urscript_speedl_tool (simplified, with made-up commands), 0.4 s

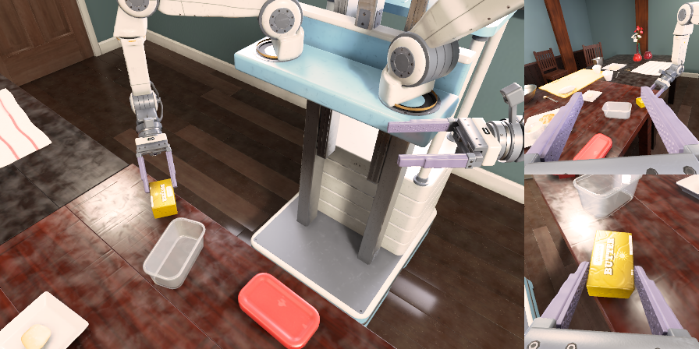R -278 727 722, 23 58 -78, -96 1 -28, 60. L 223 397 490, -100 7 6, 6 3 100, 80. Camera 766, -1 69 72, 100 1 0

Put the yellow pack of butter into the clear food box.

right: speedl(in_tool([0.148, -0.012, -0.030, -0.11, -0.23, 0.17]), a=5)
right: rq_move(74)
left: speedl(in_tool([0.000, 0.000, 0.000, 0.00, 0.00, 0.00]), a=5)
left: rq_move(0)
